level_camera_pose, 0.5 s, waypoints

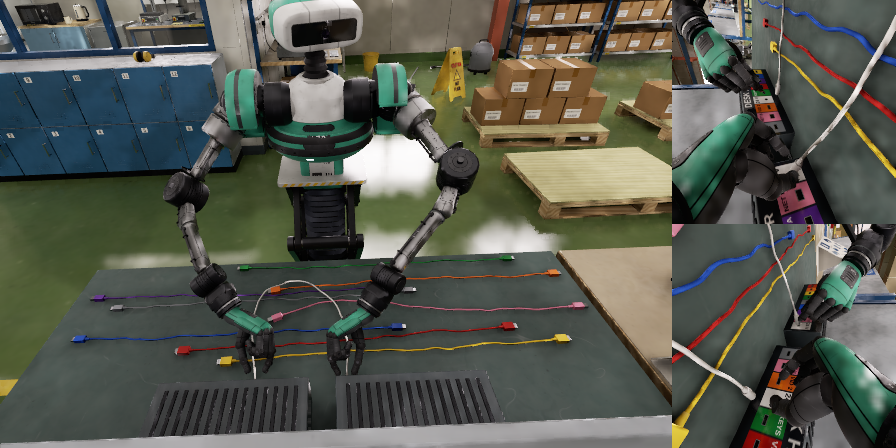R -201 731 472, 1 72 -70, 100 0 2, 12, tips 15 28 124, 15 66 126, 6 44 74, -10 41 66, -21 39 59. L -3 740 468, 2 71 -71, 100 -1 2, 11, tips 15 -28 125, 15 -65 126, 6 -44 74, -10 -40 66, -21 -39 59. Base. Camera 795, -2 59 81, 100 3 0
R450683368501572430600500502012t500500500i500500500m500500500r500500500l500500500 L499685367502571429600499502011t500500500i500500500m500500500r500500500l500500500 B500500500

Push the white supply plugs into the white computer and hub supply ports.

R450683368502572430600500502013t500499500i500501500 L500689365502571429600499502010
